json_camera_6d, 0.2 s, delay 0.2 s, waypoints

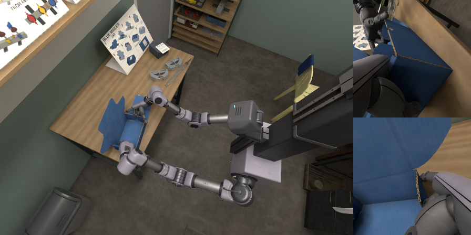R -259 17 1139, -16 97 18, -94 -21 28, 96, tips 26 -30 115, 29 135 105, 5 40 64, -11 38 58, -27 36 54. L -316 200 1078, -55 25 80, -23 87 -43, 5, tips 15 -40 122, 22 -60 123, 5 -60 125, -12 -60 121, -31 -61 109. Base. Camera 1940, 10 -42 -90
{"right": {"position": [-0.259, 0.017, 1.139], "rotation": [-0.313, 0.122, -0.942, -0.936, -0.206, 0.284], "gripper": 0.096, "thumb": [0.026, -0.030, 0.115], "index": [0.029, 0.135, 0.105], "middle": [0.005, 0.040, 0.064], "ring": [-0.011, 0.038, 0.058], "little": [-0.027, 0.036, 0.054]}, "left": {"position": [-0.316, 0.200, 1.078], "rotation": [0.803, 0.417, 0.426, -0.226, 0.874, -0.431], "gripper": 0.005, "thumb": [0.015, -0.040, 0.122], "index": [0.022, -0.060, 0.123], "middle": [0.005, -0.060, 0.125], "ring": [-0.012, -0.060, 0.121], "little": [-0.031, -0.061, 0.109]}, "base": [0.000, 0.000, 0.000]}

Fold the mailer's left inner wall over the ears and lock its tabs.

{"right": {"position": [-0.258, 0.020, 1.143], "rotation": [-0.312, 0.123, -0.942, -0.937, -0.206, 0.283], "gripper": 0.096, "thumb": [0.020, -0.030, 0.116], "index": [0.030, 0.135, 0.106], "middle": [0.005, 0.040, 0.064], "ring": [-0.011, 0.037, 0.059], "little": [-0.027, 0.036, 0.054]}, "left": {"position": [-0.314, 0.201, 1.083], "rotation": [0.833, 0.397, 0.386, -0.217, 0.875, -0.433], "gripper": 0.008, "thumb": [0.015, -0.039, 0.121], "index": [0.022, -0.062, 0.124], "middle": [0.005, -0.062, 0.125], "ring": [-0.012, -0.063, 0.121], "little": [-0.031, -0.063, 0.109]}, "base": [0.000, 0.000, 0.000]}
